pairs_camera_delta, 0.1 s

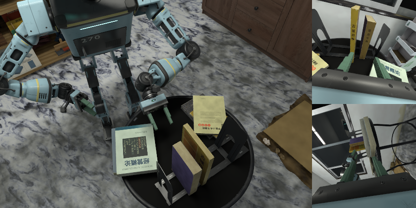R -314 30 1287, 80 47 -38, 2 60 80, 50. L 30 86 1101, 40 88 -25, -91 36 -21, 60. Base. Camera 1100, -3 -60 -80

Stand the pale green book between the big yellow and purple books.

R: position x=+0 y=+0 z=+0 | L: position x=-38 y=-7 z=-5 rotation rx=+7.0 ry=+1.8 rz=+5.9
